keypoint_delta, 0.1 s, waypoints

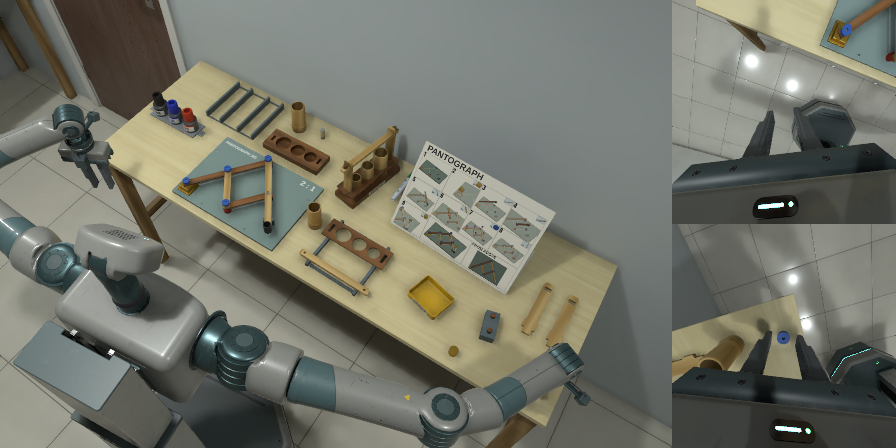R 515 1507 456, -1 100 0, -85 -1 -52, 44. L -686 1331 1030, -1 100 0, 100 1 -10, 36. Base. Camera 1534, 0 83 55, 100 0 0

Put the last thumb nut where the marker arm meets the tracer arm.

R500504501495501497503501502 L499500500501500501501500500 B500500500
